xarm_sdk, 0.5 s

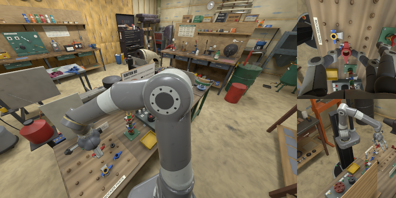R 401 279 183, 3 1 -100, 92 39 3, 27, tips 0 -28 176, 30 96 176, 0 23 178, -30 101 174. Camera 19 121 770, 73 -33 -60, -41 -91 0
arm.set_servo_cartesian([401.0, 278.7, 182.8, 178.0, 0.2, 112.9])
arm.set_gripper_position(151)
arm.move_thumb(0.0, -27.7, 175.9)
arm.move_index(30.3, 95.8, 175.7)
arm.move_middle(0.0, 22.6, 177.9)
arm.move_ring(-30.3, 101.4, 174.3)

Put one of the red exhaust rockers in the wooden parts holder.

arm.set_servo_cartesian([354.9, 347.7, 97.1, 177.8, -0.2, 113.0])
arm.set_gripper_position(68)
arm.move_thumb(0.0, -20.0, 173.7)
arm.move_index(30.3, 95.6, 175.8)
arm.move_middle(0.0, 11.7, 174.3)
arm.move_ring(-30.3, 107.4, 169.9)
